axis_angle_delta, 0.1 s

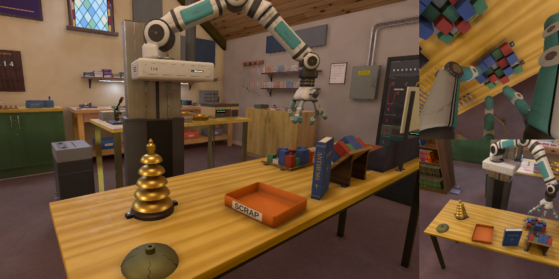R 353 569 929, -1 0 -100, -98 -21 1, 55, tips 0 -35 147, 112 -37 129, 21 28 147, -21 29 147, -113 -37 129. Camera 1189 -279 1055, -89 41 -19, 42 91 2

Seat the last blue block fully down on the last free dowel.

position: 0.0 -0.1 -0.6; gripper: 5.0; thumb: 0.0 0.4 0.0; index: 0.0 0.0 0.0; middle: -0.3 -0.3 0.0; ring: 0.3 -0.4 0.0; little: -0.1 0.0 -0.1
